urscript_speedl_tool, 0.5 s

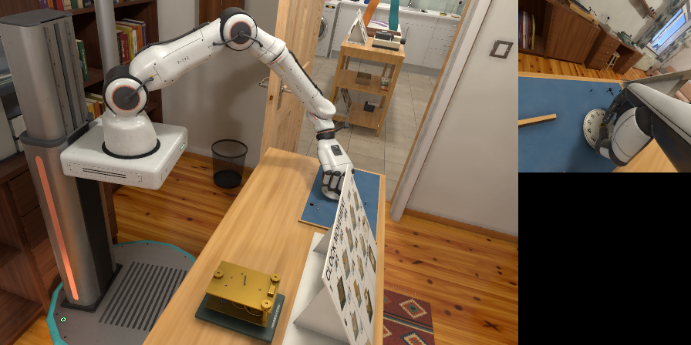R 345 719 1029, 2 100 -4, 42 -5 -91, 0, tips 24 50 154, 26 79 156, 9 62 98, -14 57 88, -30 57 79. Base. Camera 1537, 6 54 84, 99 -10 0

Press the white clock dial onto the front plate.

speedl(in_tool([0.001, 0.001, -0.020, 0.00, 0.00, 0.00]), a=5)
rq_move(254)
set_thumb([-0.001, -0.002, 0.001])
set_index([0.000, 0.000, 0.000])
set_middle([0.000, 0.000, -0.002])
set_ring([-0.001, 0.003, -0.002])
set_little([0.000, 0.000, 0.000])
set_base([0.000, 0.000, 0.000])
